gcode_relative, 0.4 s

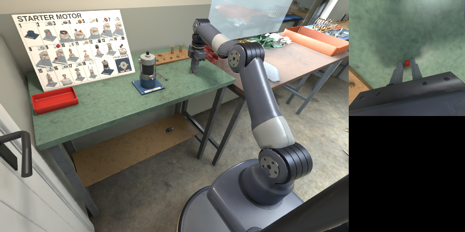R 696 -115 872, -1 0 -100, -99 13 1, 23. Base. Camera 2 481 1353, 59 -43 -69, -51 -85 9

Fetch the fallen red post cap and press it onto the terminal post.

G91 G1 X-0.2 Y0.0 Z-6.0
